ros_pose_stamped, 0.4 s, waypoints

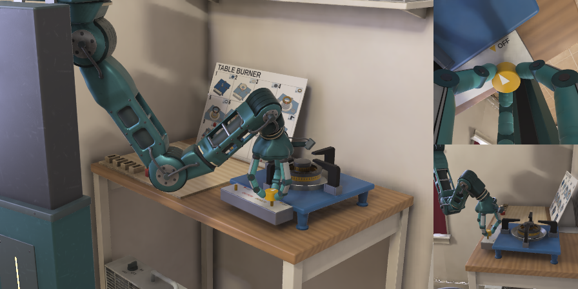R 334 -333 95, 0 0 -100, -99 -12 0, 26, tips 0 -20 152, 19 11 152, -19 11 152. Base. Camera -923 -949 646, 81 50 -29, 52 -85 0
pose: {position: {x: 0.3338, y: -0.3331, z: 0.0953}, orientation: {x: 0.750, y: -0.662, z: 0.001, w: 0.001}}
gripper: {position: 0.0262}
thumb: {thumb_x: 0.0000, thumb_y: -0.0204, thumb_z: 0.1518}
index: {index_x: 0.0194, index_y: 0.0112, index_z: 0.1516}
middle: {middle_x: -0.0186, middle_y: 0.0107, middle_z: 0.1515}
base: {forward: 0.0000, left: 0.0000, turn_left: 0.000}

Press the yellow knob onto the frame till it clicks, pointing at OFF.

pose: {position: {x: 0.3342, y: -0.3332, z: 0.0849}, orientation: {x: 0.750, y: -0.661, z: 0.001, w: 0.001}}
gripper: {position: 0.0118}
thumb: {thumb_x: 0.0000, thumb_y: 0.0003, thumb_z: 0.1408}
index: {index_x: -0.0046, index_y: -0.0048, index_z: 0.1366}
middle: {middle_x: 0.0054, middle_y: -0.0043, middle_z: 0.1365}
base: {forward: -0.0001, left: 0.0000, turn_left: 0.000}
